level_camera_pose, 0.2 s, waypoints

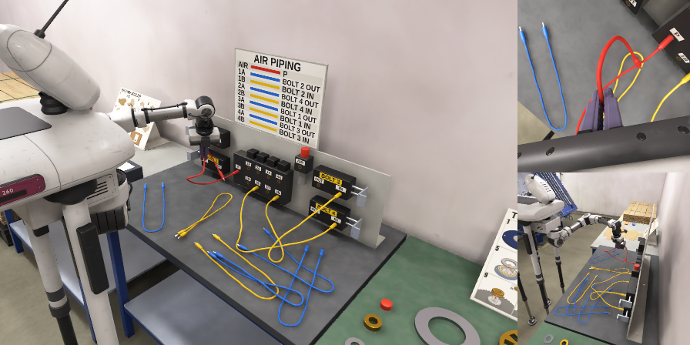R -194 631 1353, -7 97 23, 96 1 28, 5. Base. Camera 1705, 2 46 89, 100 -4 0
R451658588493597523596501528005 B500500500

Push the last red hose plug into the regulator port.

R450659591492597523595501531000
